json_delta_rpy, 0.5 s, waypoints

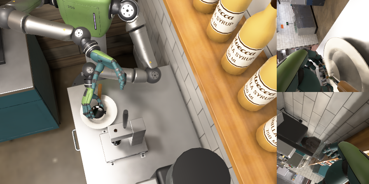R 557 256 499, 96 23 -15, -23 97 1, 90, tips 15 -6 124, 21 99 126, 4 100 125, -13 100 122, -28 99 105. L 504 168 58, 33 67 -66, -86 51 8, 65, tips 16 -12 124, 22 -92 125, 5 -92 125, -12 -84 121, -28 -87 110. Camera 994 404 1443, -42 -3 -91, -21 98 7

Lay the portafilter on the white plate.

{"right": {"position": {"x": 0.2, "y": 0.6, "z": 0.1}, "rotation": {"roll": 0.0, "pitch": 0.2, "yaw": 0.1}, "thumb": {"thumb_x": 0.2, "thumb_y": -0.2, "thumb_z": 0.0}, "index": {"index_x": -0.1, "index_y": -0.1, "index_z": 0.0}, "middle": {"middle_x": 0.1, "middle_y": 0.2, "middle_z": 0.0}, "ring": {"ring_x": 0.1, "ring_y": 0.2, "ring_z": 0.0}, "little": {"little_x": -0.3, "little_y": -0.2, "little_z": 0.0}}, "left": {"position": {"x": 0.8, "y": 0.9, "z": -17.2}, "rotation": {"roll": -0.5, "pitch": 4.0, "yaw": 0.0}, "grip": 0.53, "thumb": {"thumb_x": -0.6, "thumb_y": -5.5, "thumb_z": -0.5}, "index": {"index_x": 0.0, "index_y": 3.5, "index_z": 0.5}, "middle": {"middle_x": 0.0, "middle_y": 1.9, "middle_z": 0.0}, "ring": {"ring_x": 0.0, "ring_y": 0.3, "ring_z": 0.5}, "little": {"little_x": 0.1, "little_y": 0.3, "little_z": -0.3}}}
